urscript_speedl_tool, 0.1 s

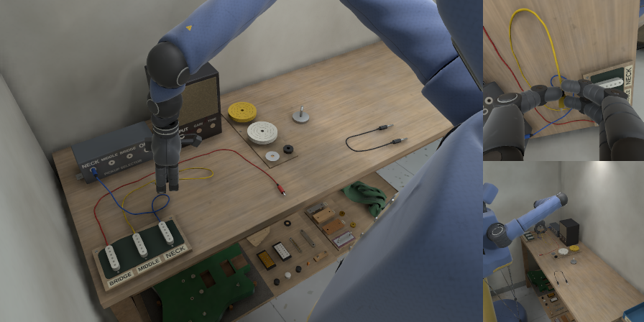R -200 732 644, -12 99 -3, 16 -1 -99, 0, tips 0 -14 159, 15 5 160, -15 12 160. Base. Camera 821, 0 71 70, 100 0 0

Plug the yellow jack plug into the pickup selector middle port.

speedl(in_tool([-0.148, 0.012, 0.041, 0.15, -0.07, 1.71]), a=5)
rq_move(255)
set_thumb([0.000, 0.000, 0.000])
set_index([0.000, 0.000, 0.000])
set_middle([0.000, 0.000, 0.000])
set_base([0.000, 0.000, 0.00])
